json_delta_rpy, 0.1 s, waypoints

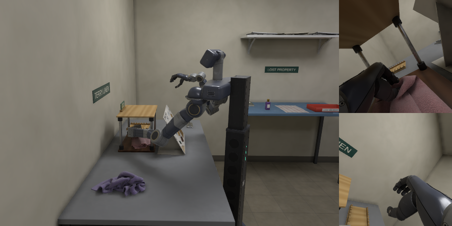R 498 -298 1232, 71 0 -71, 71 0 71, 47, tips 15 16 124, 21 78 126, 4 78 125, -13 78 122, -28 80 109. L 654 -35 849, 19 -59 -78, -44 66 -61, 3, tips 14 -33 125, 22 -51 126, 3 -51 127, -13 -48 122, -28 -49 110. Base. Camera -480 1540 1508, 47 -85 -24, -87 -49 0

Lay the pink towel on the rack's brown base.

{"right": {"position": {"x": 0.5, "y": 0.5, "z": -0.1}, "rotation": {"roll": -0.1, "pitch": 0.0, "yaw": 0.0}, "thumb": {"thumb_x": 0.1, "thumb_y": 0.1, "thumb_z": 0.0}, "index": {"index_x": -0.4, "index_y": -0.5, "index_z": -0.3}, "middle": {"middle_x": -0.6, "middle_y": -0.1, "middle_z": -0.5}, "ring": {"ring_x": 0.3, "ring_y": -0.3, "ring_z": 0.3}, "little": {"little_x": 0.2, "little_y": -0.4, "little_z": -0.3}}, "left": {"position": {"x": 0.8, "y": 0.4, "z": -0.8}, "rotation": {"roll": -0.4, "pitch": 0.4, "yaw": 0.2}, "grip": 0.00, "thumb": {"thumb_x": 2.5, "thumb_y": -9.0, "thumb_z": -3.5}, "index": {"index_x": -1.5, "index_y": -1.0, "index_z": -1.0}, "middle": {"middle_x": 0.5, "middle_y": -3.0, "middle_z": -2.0}, "ring": {"ring_x": -0.5, "ring_y": -9.5, "ring_z": 0.5}, "little": {"little_x": -1.5, "little_y": -9.5, "little_z": 1.0}}, "base": {"forward": -0.2, "left": 0.2, "turn_left": 0.0}}
